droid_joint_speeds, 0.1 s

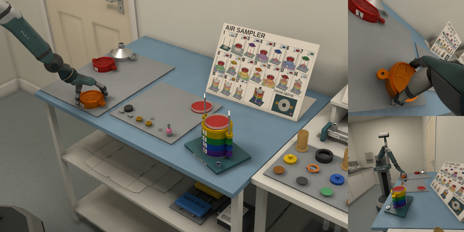R joints -59 43 109 -9 0, 341 498 25, 0 0 -100, 51 86 0, 96, tips 15 -3 125, 21 113 119, 4 112 121. Torso joints 670. Base. Camera 1721 -611 1085, -53 64 -56, 79 61 -6

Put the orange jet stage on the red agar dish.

[0.00, -0.25, 0.07, 0.18, 0.00, 0.12, 0.000, 0.000, 0.000, 0.000, 0.000, 0.000, 0.000, 0.000, 0.000, 0.001, 0.000, 0.000, 0.00]
